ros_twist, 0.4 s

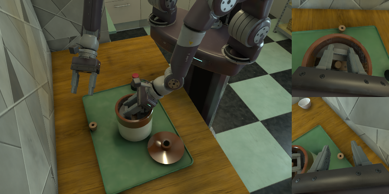R 539 -168 202, 66 44 -62, 56 -83 1, 54. L 449 -27 135, 52 -52 -68, -71 -71 0, 36. Base. Camera 798 385 779, -50 -46 -73, -67 74 0

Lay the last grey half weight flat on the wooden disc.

right_twist: {linear: {x: 0.000, y: 0.000, z: 0.000}, angular: {x: 0.00, y: 0.00, z: 0.00}}
right_gripper: {position: 0.054}
left_twist: {linear: {x: -0.003, y: 0.000, z: 0.000}, angular: {x: 0.00, y: 0.00, z: 0.00}}
left_gripper: {position: 0.046}
cmd_vel: {linear: {x: 0.000, y: 0.000}, angular: {z: 0.000}}
